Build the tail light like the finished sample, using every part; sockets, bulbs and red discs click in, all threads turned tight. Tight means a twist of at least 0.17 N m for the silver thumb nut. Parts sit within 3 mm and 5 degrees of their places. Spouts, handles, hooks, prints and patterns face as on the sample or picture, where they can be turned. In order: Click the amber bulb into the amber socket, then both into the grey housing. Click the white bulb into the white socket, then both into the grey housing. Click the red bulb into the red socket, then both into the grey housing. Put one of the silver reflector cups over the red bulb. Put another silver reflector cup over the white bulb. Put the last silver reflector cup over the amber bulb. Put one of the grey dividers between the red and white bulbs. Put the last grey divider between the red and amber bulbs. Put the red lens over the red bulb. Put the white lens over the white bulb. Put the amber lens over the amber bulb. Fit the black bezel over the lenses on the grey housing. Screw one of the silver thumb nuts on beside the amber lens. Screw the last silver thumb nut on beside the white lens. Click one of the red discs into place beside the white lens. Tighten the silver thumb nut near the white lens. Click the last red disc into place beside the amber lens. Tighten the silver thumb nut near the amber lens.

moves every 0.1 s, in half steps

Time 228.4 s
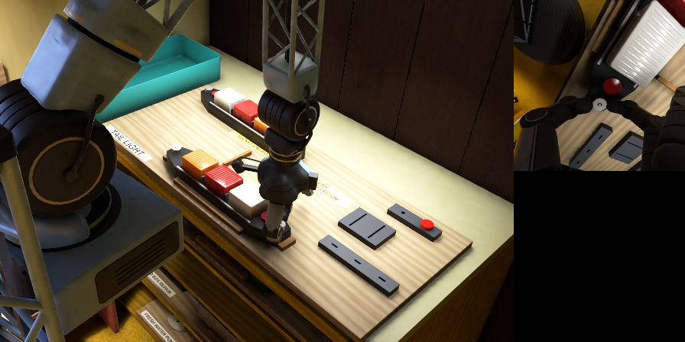C537 R518695462501600503531497595020t500477657i530623658m500520660r470620661e505512447

R500502500500520500500t500512492i500492506m500477486r500493505
R501500498500538500500t500515493i500492506m500476487r500494505
R501500498500548500500i500492506r500497502
R500500500502550501500i500492505r500499501
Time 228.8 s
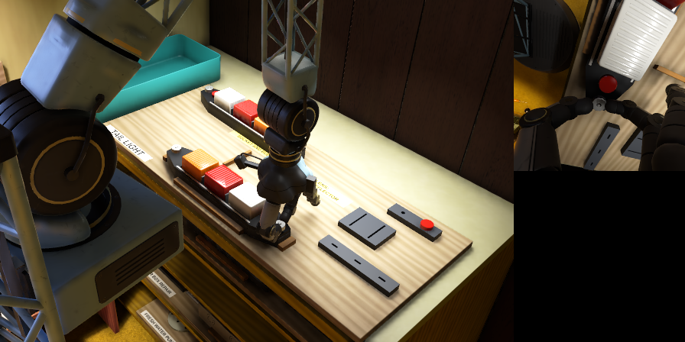C537 R518696462501600502547497588017t500478656i530615665m500519659r470610669e504512448

R500500500502548501500i500492505
R500500500500550500500i500492505r500497502
R499502502500550500500i500492505r500498501
R499502502500550500500t500514492i500492505
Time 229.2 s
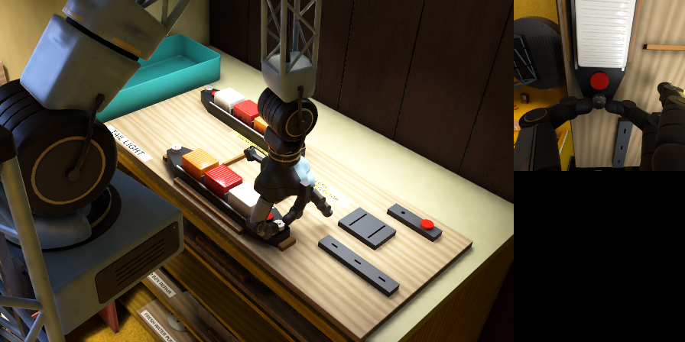C537 R518695461502600502578497563017t500478657i530604672m500518659r470607671e504512448

R500502500500550500500i500493503r500498501
R499502502498548499500r500496502
R499502504498536499500
R499502504500524500500i500497501r500496502
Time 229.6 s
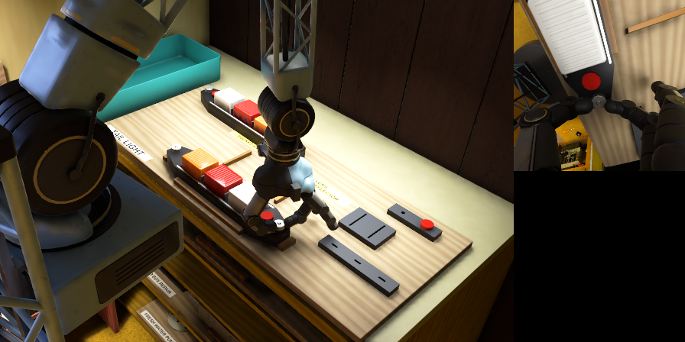C537 R518695461503600501593497536017t500478657i530597675m500518659r470604672e502512450

R499502504500518500500r500495502
R499502504500518500500
R499502504498518499500r500495502
R499502504499516502500r500495502
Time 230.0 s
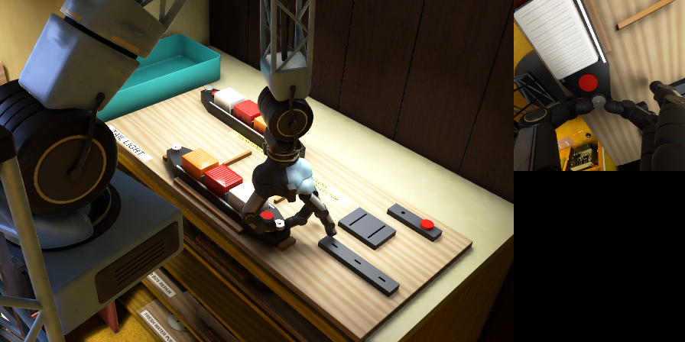C537 R518695461504600501597496523017t500478657i530595676m500518659r470598675e501512451

hold
hold
R500500500500500500500
hold
